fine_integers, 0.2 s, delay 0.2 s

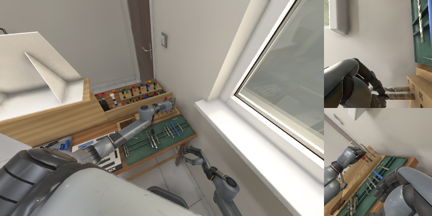R 364 -19 57, -9 98 -17, 99 6 -16, 30, tips 17 23 123, 26 70 125, 6 70 124, -15 70 121. L 656 159 104, 89 -1 -46, -17 92 -36, 0, tips 17 -36 123, 24 -56 124, 6 -45 63, -14 -43 56. Base. Head 20 48. Camera 124 27 666, 63 23 -74, 34 -94 0
36356,-1891,5736,-13558,-12551,-9495,3031,1703,2338,12347,2563,7006,12461,560,7031,12447,-1465,7014,12115,65576,15862,10436,-4088,20186,-2637,0,1667,-3620,12326,2430,-5589,12413,560,-4534,6289,-1360,-4323,5630,0,0,0,3522,8384

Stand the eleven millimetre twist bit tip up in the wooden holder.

36351,-1892,5740,-13558,-12552,-9496,3069,1711,2304,12383,2559,6971,12467,560,6993,12458,-1485,7036,12121,65641,15813,9394,-4093,20191,-2628,0,2274,-5454,11621,2340,-4042,11752,560,-4484,6356,-1351,-4333,5632,-3,1,-1,3519,8383
